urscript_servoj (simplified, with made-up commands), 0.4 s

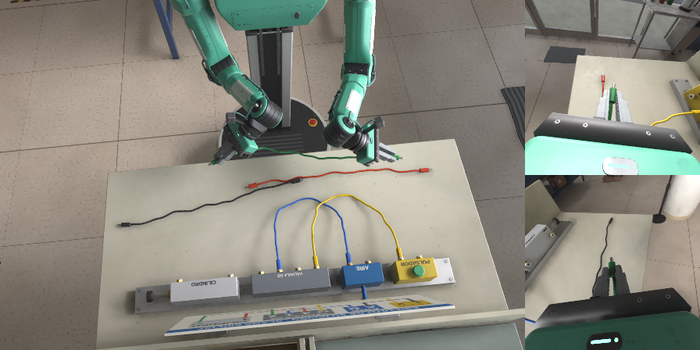R joints 1 -9 -27 114 -66 -106 -113, 472 -195 147, 34 -74 -58, -91 -41 -1, 12. L joints 12 6 -20 108 -51 -115 -106, 515 323 147, 15 81 -57, 98 -18 1, 12. Torso joints 821. Base. Camera 1094 -60 1326, -42 -1 -91, 8 100 -4
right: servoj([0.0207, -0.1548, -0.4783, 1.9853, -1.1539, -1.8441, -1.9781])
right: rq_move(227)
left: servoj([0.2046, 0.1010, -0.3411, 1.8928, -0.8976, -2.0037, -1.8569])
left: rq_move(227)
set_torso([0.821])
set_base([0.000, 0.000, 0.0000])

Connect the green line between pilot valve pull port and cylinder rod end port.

right: servoj([-0.0357, -0.0876, -0.3817, 2.1386, -1.0565, -1.7332, -2.1384])
right: rq_move(255)
left: servoj([0.1023, -0.1415, -0.3877, 1.9626, -1.1601, -1.8950, -2.0054])
left: rq_move(255)
set_base([0.000, 0.000, 0.0001])
